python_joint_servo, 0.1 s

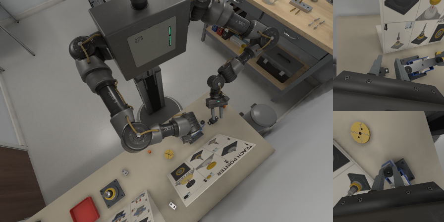R joints 78 4 -108 88 -71 -12 100, 462 -40 930, 0 0 -100, -96 27 0, 23. L joints 64 47 -114 125 3 -62 -91, 477 185 977, 67 -24 -71, -34 -94 0, 35. Torso joints 902. Base. Camera 617 -207 1837, -36 17 -92, 52 86 -4
right.servo_j([1.354, 0.069, -1.888, 1.532, -1.231, -0.207, 1.741])
right.gripper.move(0.023)
left.servo_j([1.110, 0.822, -1.983, 2.187, 0.055, -1.076, -1.592])
left.gripper.move(0.035)
torso.move(0.902)
base.move(0.000, 0.000, 0.000)

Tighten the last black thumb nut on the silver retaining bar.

right.servo_j([1.349, 0.073, -1.878, 1.530, -1.232, -0.208, 2.257])
right.gripper.move(0.000)
left.servo_j([1.111, 0.823, -1.982, 2.187, 0.051, -1.075, -1.589])
